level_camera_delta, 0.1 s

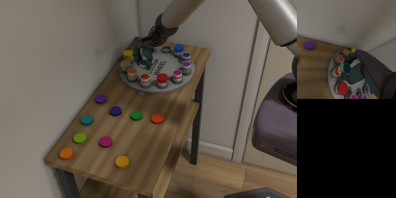R -46 740 1029, 0 100 0, -63 0 78, 29, tips 15 24 124, 24 68 125, 6 69 125, -10 42 56, -22 42 51. Base. Camera 848, -3 66 75, 100 4 0

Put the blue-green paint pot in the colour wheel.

R524500561501509500485t501512497i499494499m500496499r500499500l501500500 B500500500
